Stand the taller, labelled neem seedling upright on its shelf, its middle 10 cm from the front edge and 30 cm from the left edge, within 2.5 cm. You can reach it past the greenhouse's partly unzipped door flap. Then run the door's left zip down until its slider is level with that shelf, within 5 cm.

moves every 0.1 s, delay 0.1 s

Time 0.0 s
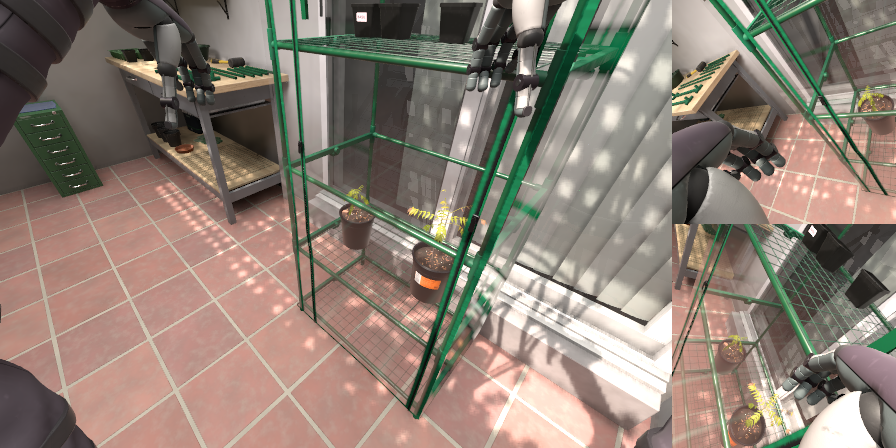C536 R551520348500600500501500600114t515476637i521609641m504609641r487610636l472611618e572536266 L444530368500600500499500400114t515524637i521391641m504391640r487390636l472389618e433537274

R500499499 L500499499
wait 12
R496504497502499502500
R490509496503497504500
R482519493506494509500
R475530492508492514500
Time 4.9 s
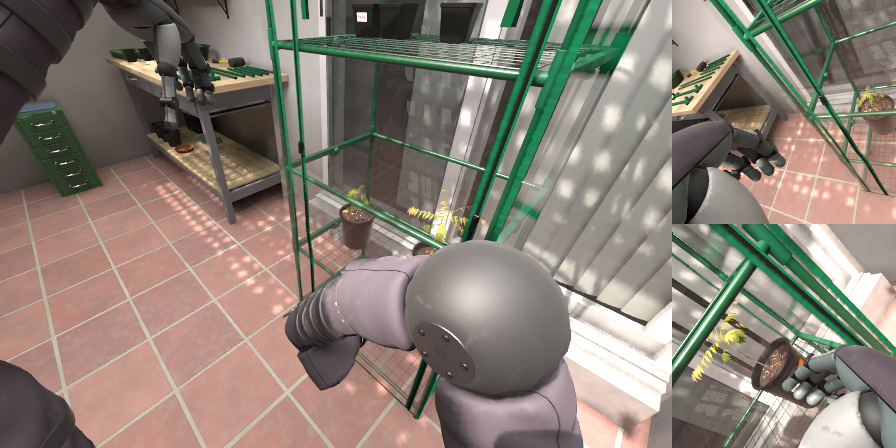C536 R521632370498514599597524498114t515476637i521609641m504610641r487610636l472612618e526541281 L444531368500600500499500400114t515524637i521391641m504391640r487390636l472389618e434537274

R496513496505511492500
R498507497503506495500
hold
hold
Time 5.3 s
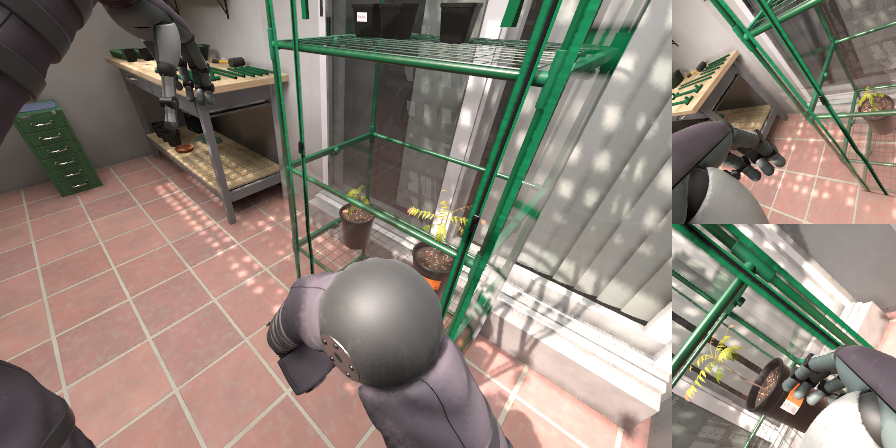C536 R521636369512508599598515487114t515476637i521609641m504610641r487610636l472612618e510550286 L444530368500600500499500400114t515524637i521391641m504391640r487390636l472389618e434537274

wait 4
R501499500
hold
hold
R501499500
hold
hold
hold
L501497499
Re497499502 L501495499e500496500
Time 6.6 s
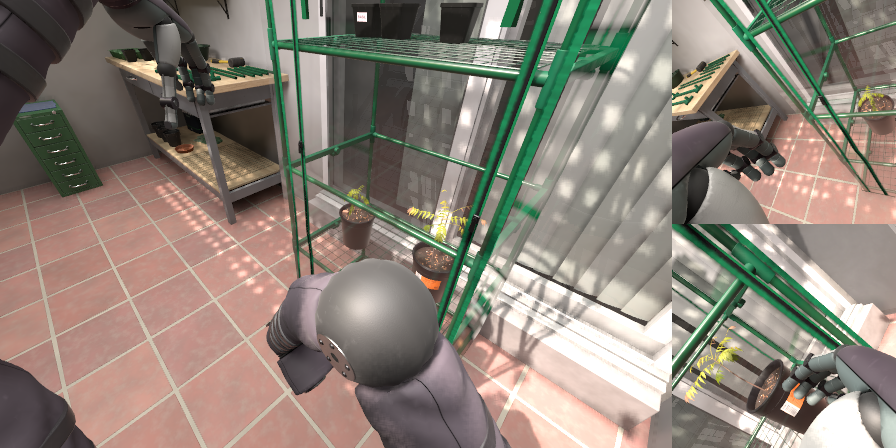C536 R521636369512508599598515487114t515476637i521609641m504610641r487610636l472612618e510551287 L444530368500600500499500400114t515524637i521391641m504391640r487390636l472389618e434537274

R501500499e495497504 L501492499e500492499
Re492496506 L501488499e499488498
Re490496507 L501485498e499485499
Re488495508 L501482499e499482500
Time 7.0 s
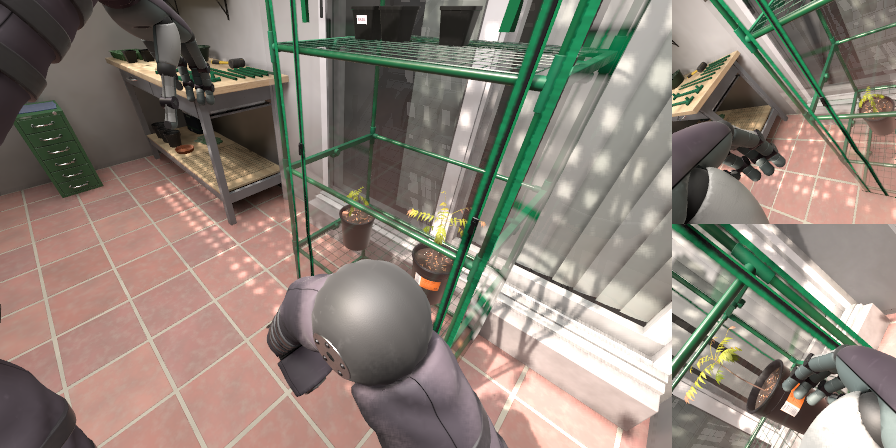C536 R521637369512508599598515487114t515476637i521609641m504610641r487610636l472612618e508551288 L444530368500600500499500400114t515524637i521391641m504391640r487390636l472389618e434537274

Re486494509 L501479499e500480500
Re485494510 L501476499e500477500
Re484494511 L501474499e500475500
Re484494512 L501472499e500473500
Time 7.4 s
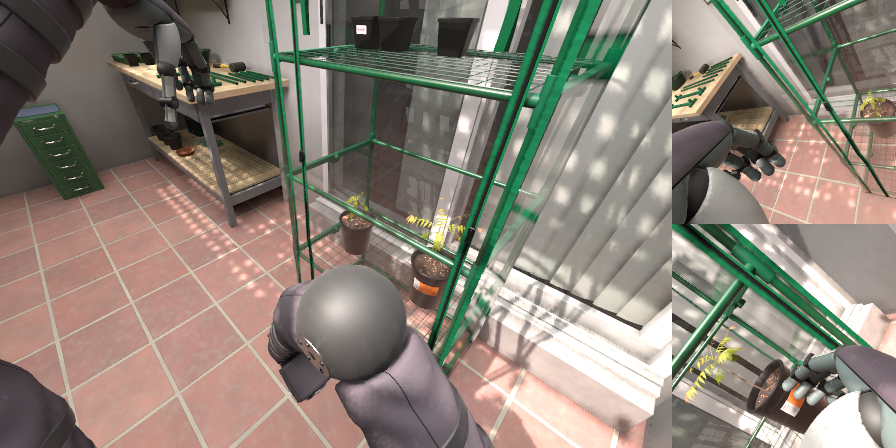C536 R524642371512508599598515487114t515476637i521609641m504610641r487610636l472612618e507554293 L448528370500600500499500400114t515524637i521391641m504391640r487390636l472389618e437535276

Re484494513 L501471499e500472500
Re484495513 L501470499e500471500
Re484495512 L501470499e500471500
Re485495512 L501470499e500471500
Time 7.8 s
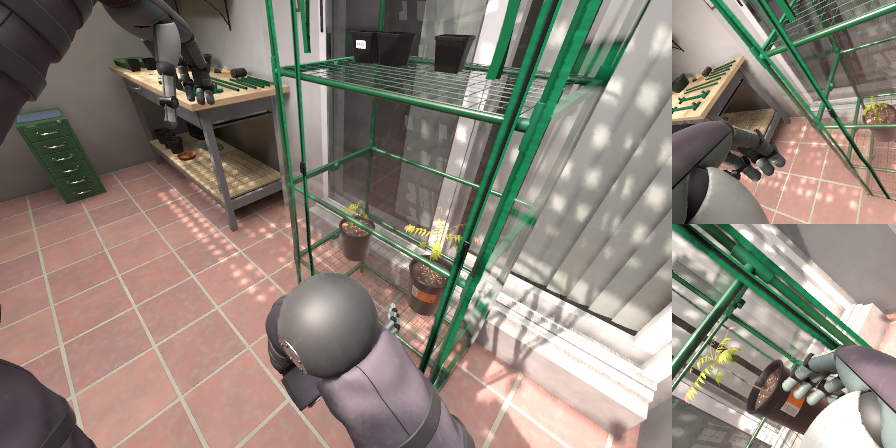C536 R523650365512508599598515487114t515476637i521609641m504610641r487610636l472612618e501560290 L447527364500600500499500400114t515524637i521391641m504391640r487390636l472389618e436534270

Re486496511 L501471499e500471499
Re487496510 L502472498e500472499
Re488497509 L502473498e499474499
Re490497508 L501475498e499476500
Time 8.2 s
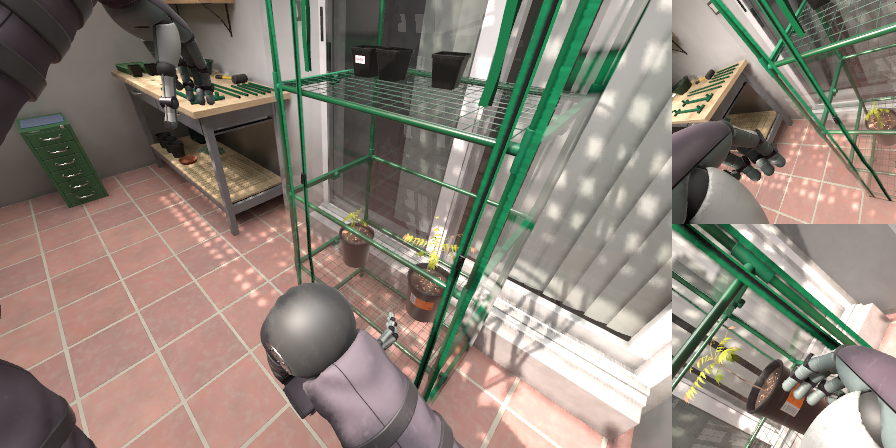C537 R520663367512508599598515487114t515476637i521609641m504610641r487610636l472612618e494572295 L444531365500600500499500400114t515524637i521391641m504391640r487390636l472389618e433538271

Re492497508 L501477499e500478500
Re493498507 L501480499e500481500
R501498499e495498505 L502483499e500484500
Re496498503 L501487499e500488501
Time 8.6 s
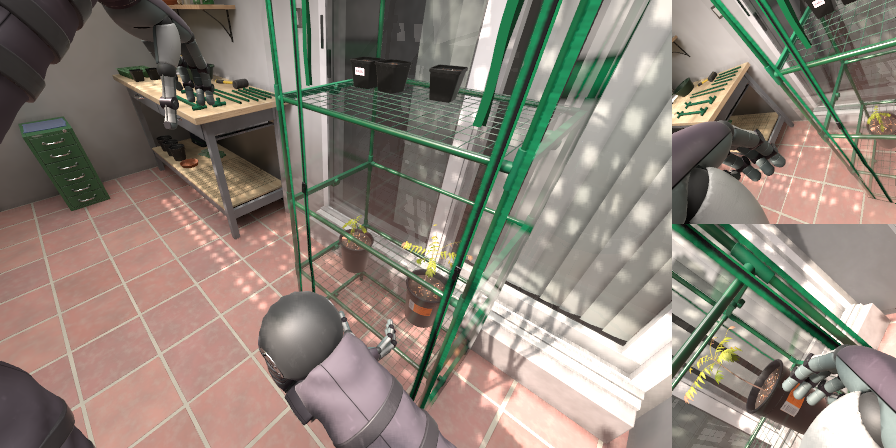C537 R519669370513508599598515486114t515476637i521609641m504610641r487610636l472612618e489577302 L443529369500600500499500400114t515524637i521391641m504391640r487390636l472389618e431536275

L501490499e500492501
Le501495501
hold
hold
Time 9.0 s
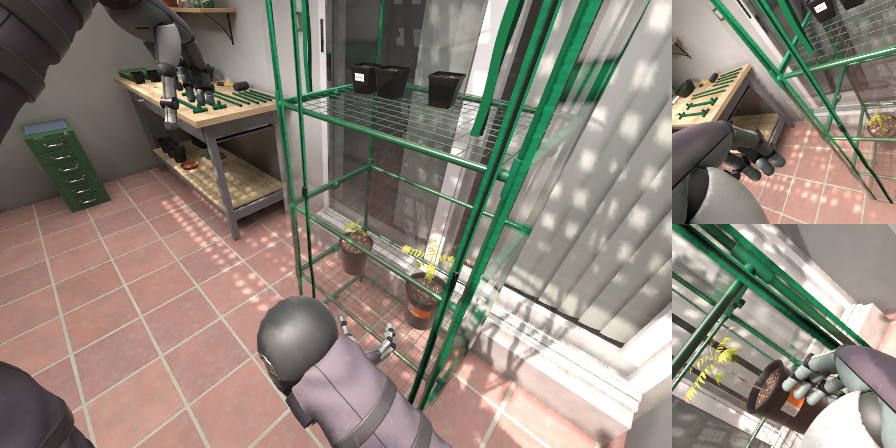C537 R521675368513508599598515485114t515476637i521609641m504610641r487610636l472612618e489583300 L444533367500600500498500400114t515524637i521391641m504391640r487390636l472389618e432539273

hold
hold
Rt502501500i500501500
Rt522515504i501512496m500506500r500502500
Rt557550497i503525489m500525498r499510498l499503498
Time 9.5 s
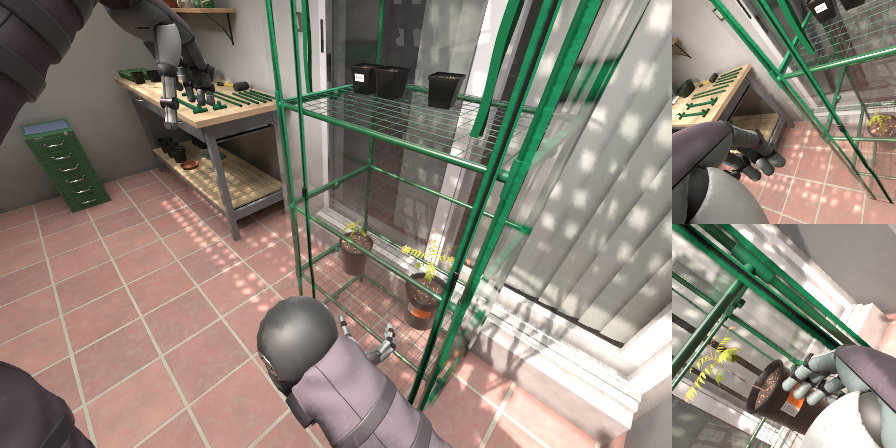C537 R521674368512508599598515487114t517477638i521610641m504610641r487610636l472612618e490582300 L444531367500600500499500400114t515524637i521391641m504391640r487390636l472389618e434538273

Rt568586476i504532484m500541491r497525493l495511493
Rt539607452i504529482m500543483r496536486l490520484
Rt493592450i503519487m500533480r496534482l489521481
Rt474554469i502512490m500518486l492513487
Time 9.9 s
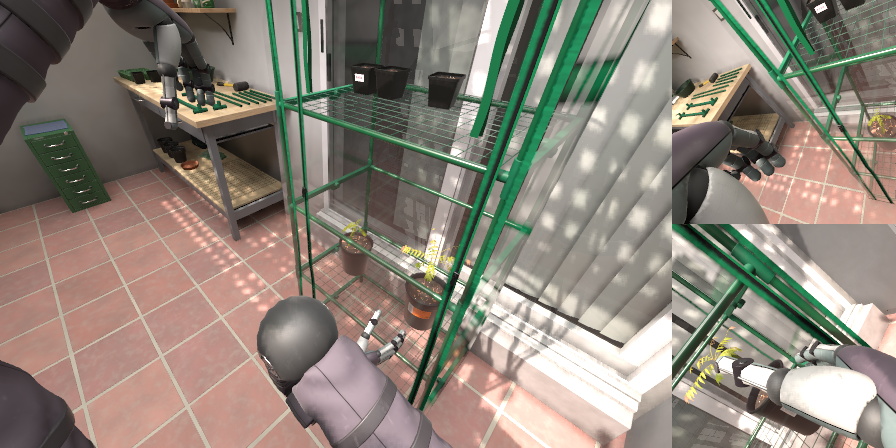C537 R521674368512508599598515487058t592580603i526648621m504657628r484644625l465626608e490582300 L444531367500600500499500400114t515524637i521391641m504391640r487390636l472389618e434538273

Rt478521489i501508491m500508492r499510491
Rt488507498i500504495r499506494
R501499500t494504499i500503496l499503496
R504500501i500502498
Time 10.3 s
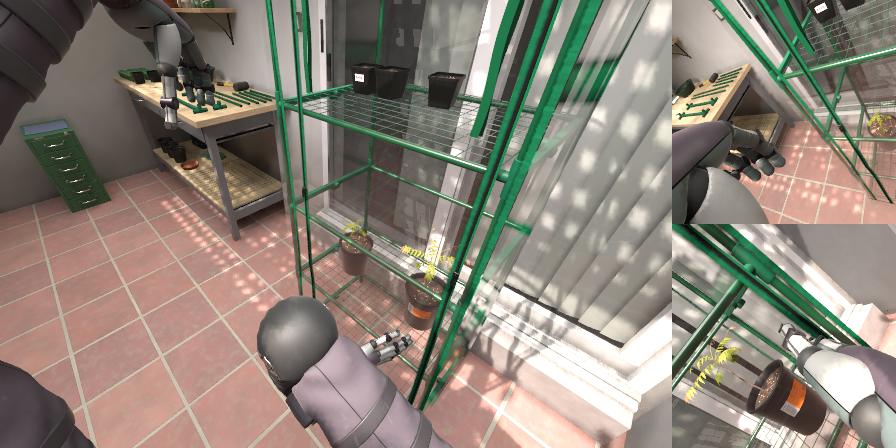C537 R521674368512508599598515487032t564617584i527658612m504670617r482660612l459633601e490582300 L444531367500600500499500400114t515524637i521391641m504391640r487390636l472389618e434538273

R508500502
R514500505
R520501507
R527501509500500501500
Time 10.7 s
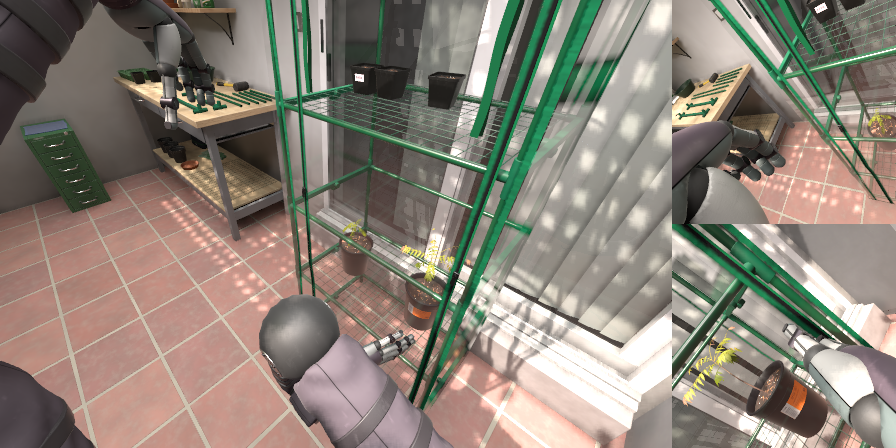C537 R524674369512508599598515487031t561618583i527660610m504670616r482661611l459633601e490582301 L444531367500600500499500400114t515524637i521391641m504391640r487390636l472389618e434538273

R531501511
R532501511
R532501512
R531501512500499500500
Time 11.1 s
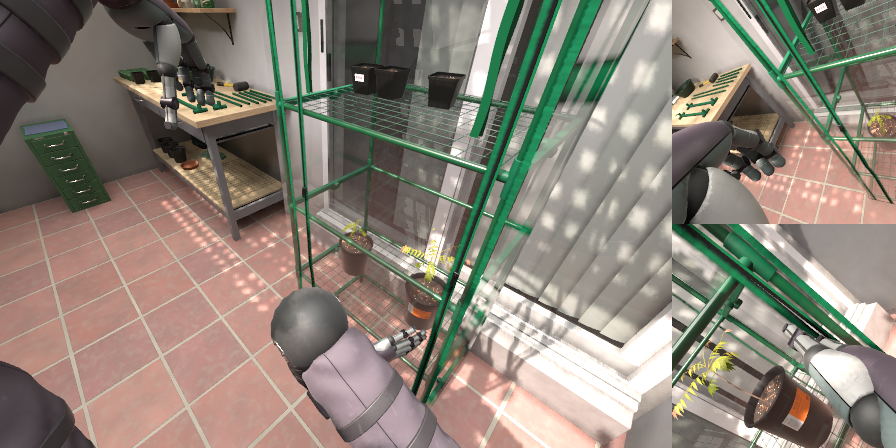C537 R533675373512508599598516487031t561618583i527660610m504670616r482661611l459633601e493582305 L444531367500600500499500400114t515524637i521391641m504391640r487390636l472389618e434538273

R530501513500498500500
R528500512500497500500
R525500511500496500500
R520500509500493500500
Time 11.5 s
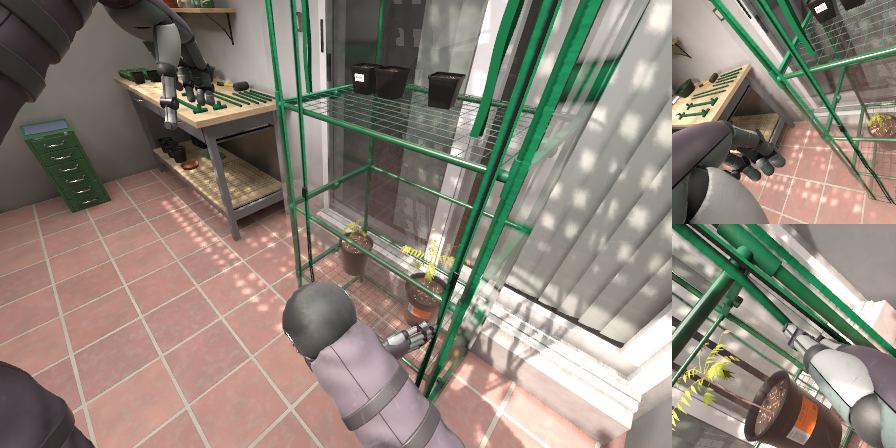C537 R542675377509508599598516489031t561618583i527660610m504670616r482661611l459633601e496584308 L444531367500600500499500400114t515524637i521391641m504391640r487390636l472389618e434538273

R515499505500489500500
R509499501500484500500
R503499497500480500500
R499499495500478500500e489515498
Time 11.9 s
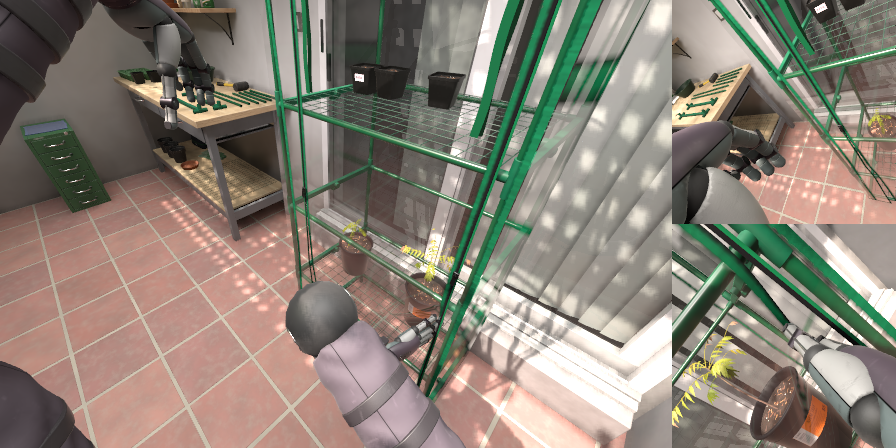C537 R546675379496508600599515502031t561618583i527660610m504670616r482661611l459633601e496585310 L444531367500600500499500400114t515524637i521391641m504391640r487390636l472389618e434538273

R497499494500477500500
R496499496500476500500
R497499498500475500500
R497500502500475501500
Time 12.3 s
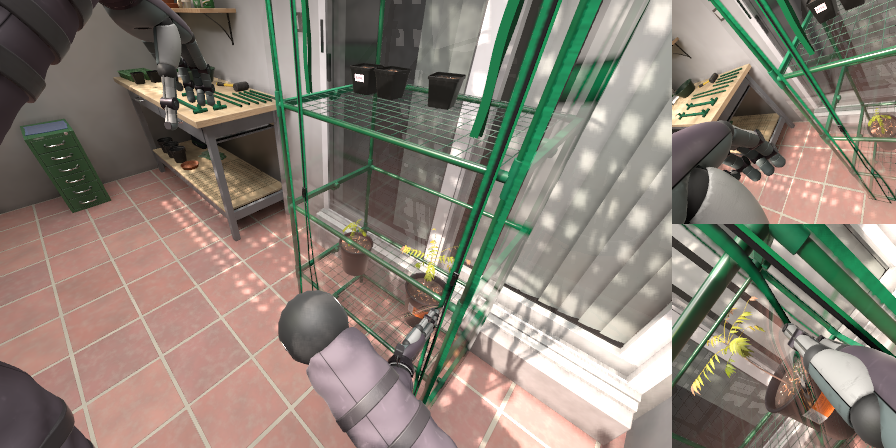C537 R544675378471508595595515528031t561618583i527660610m504670616r482661611l459633601e493590310 L444531367500600500499500400114t515524637i521391641m504391640r487390636l472389618e434538273

R497500505500475501500e503526513
R498500508500475501500e505528515
R498500510500476500500
R499500510500478500500
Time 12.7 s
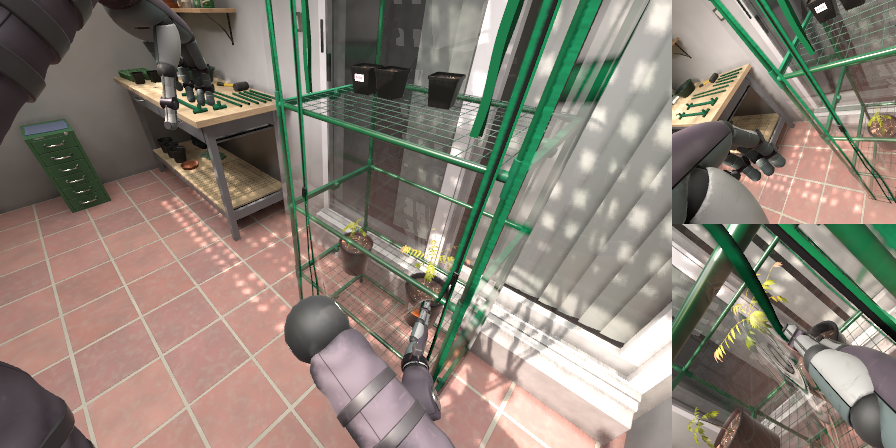C537 R541675379445508583583516553031t561618583i527660610m504670616r482661611l459633601e494598314 L444531367500600500499500400114t515524637i521391641m504391640r487390636l472389618e434538273

R499500509500481500500
R499500506500485500500
R499499504500490500500
hold
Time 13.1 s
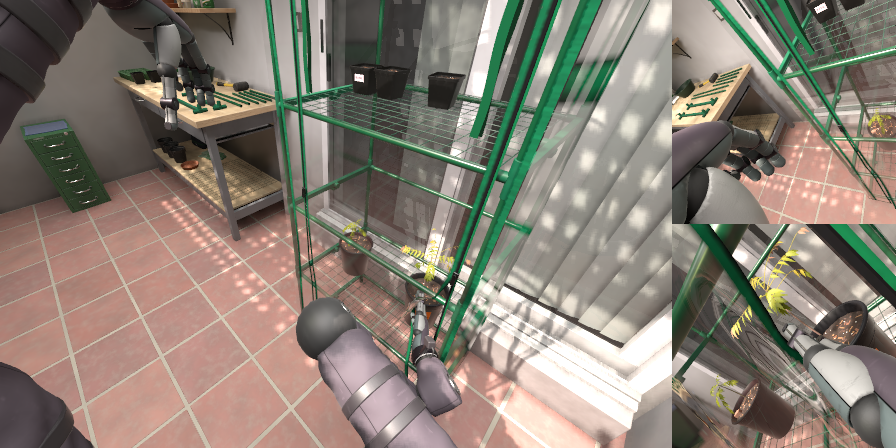C537 R540675382429508570570516569031t561618583i527660610m504670616r482661611l459633601e497605319 L444531367500600500499500400114t515524637i521391641m504391640r487390636l472389618e434538272

hold
hold
hold
hold
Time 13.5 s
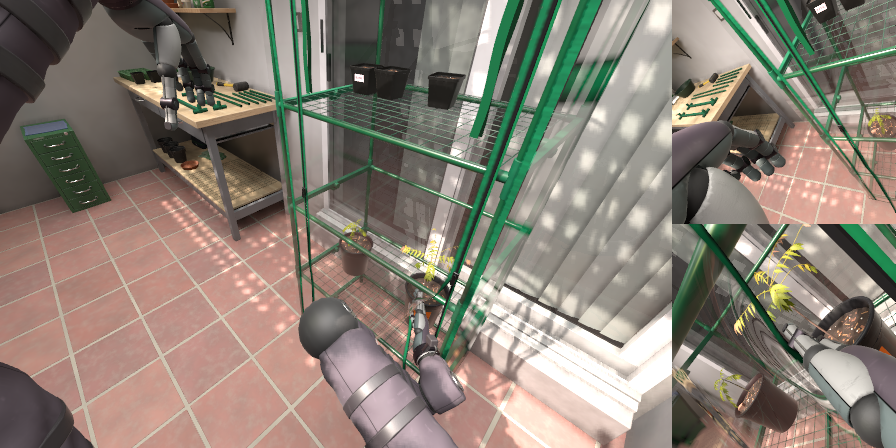C537 R539675382427508568568516571032t561618583i527660610m504670616r482661611l459633601e498606320 L444531367500600500499500400114t515524637i521391641m504391640r487390636l472389618e434538272

hold
hold
hold
hold
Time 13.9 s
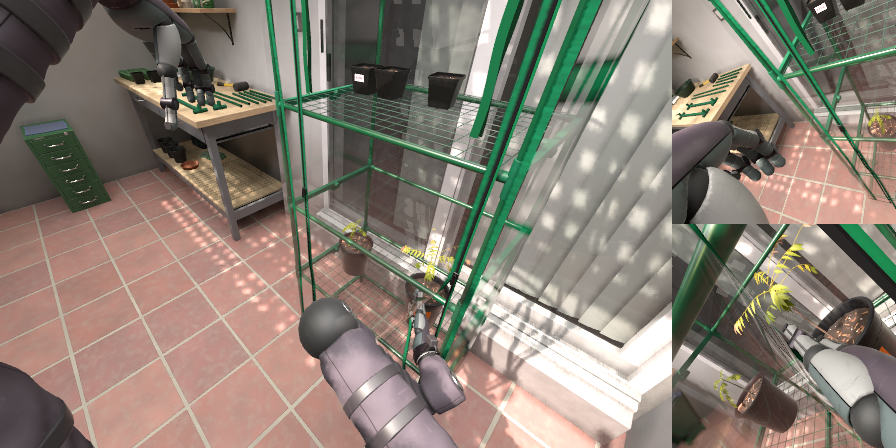C537 R539675382427508568568516571032t561618583i527660610m504670616r482661611l459633601e498606320 L444531367500600500499500400114t515524637i521391641m504391640r487390636l472389618e434538272

hold
hold
hold
hold
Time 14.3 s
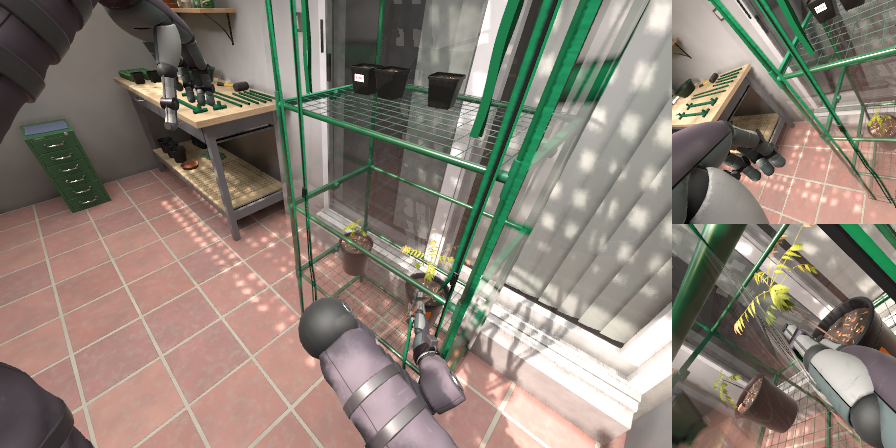C537 R539675382427508568568516571032t561618583i527660610m504670616r482661611l459633601e498606320 L444531367500600500499500400114t515524637i521391641m504391640r487390636l472389618e434538272

hold
hold
hold
hold
hold
